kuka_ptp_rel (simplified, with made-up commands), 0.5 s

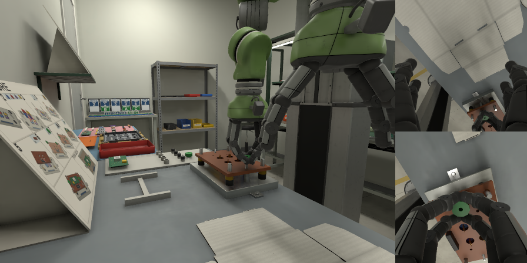R joints -53 -4 57 49 135 126 -153, 355 162 83, 0 0 -100, 94 -33 0, 0, tips 19 -6 145, 18 5 145, -18 5 145, -18 -6 145. L joints 32 -25 80 60 116 153 -130, 404 398 173, 0 0 -100, 83 -56 0, 126, tips 18 74 147, 18 -74 147, -18 -74 147, -18 74 147. Torso joints 765. Base. Camera 661 585 228, -38 -91 -16, -92 39 -1

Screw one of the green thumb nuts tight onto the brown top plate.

R: PTP_REL {A1 0.05, A2 0.58, A3 -1.65, A4 -0.11, A5 1.12, A6 -1.82, A7 1.07}
L: PTP_REL {A1 0.03, A2 0.26, A3 -0.15, A4 -0.17, A5 0.05, A6 -0.05, A7 0.02}
